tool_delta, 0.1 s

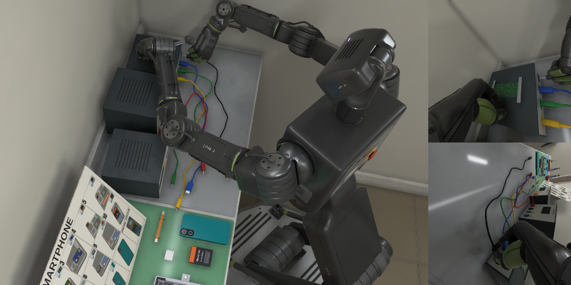R 31 1301 1205, -58 77 26, -6 28 -96, 1, tips 17 35 124, 17 56 126, 7 45 63, -10 43 56, -22 42 51. L -103 1248 1119, -1 100 6, 45 6 -89, 0, tips 15 -37 125, 16 -56 125, 7 -44 74, -10 -40 66, -21 -39 60. Base. Camera 1345, 7 84 54, 100 -8 0

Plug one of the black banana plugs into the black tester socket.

R496499505500500500499t502517494i502483493m500499501r500500500l501500500 L500502521499500500500t504497500i500499501m500500500r500500500l500500499
